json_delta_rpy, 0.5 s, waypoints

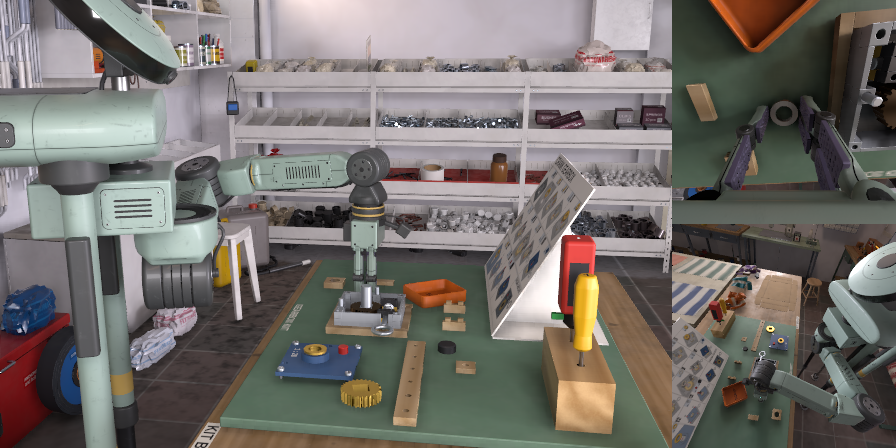R 586 176 34, 0 0 -100, -42 -91 0, 38. Base. Camera 269 -1188 502, 18 96 -23, 98 -18 -1

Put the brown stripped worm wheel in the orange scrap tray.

{"arm": {"position": {"x": 0.0, "y": -0.1, "z": 18.0}, "grip": 0.37}, "base": {"forward": -0.1, "left": 0.1, "turn_left": 0.0}}
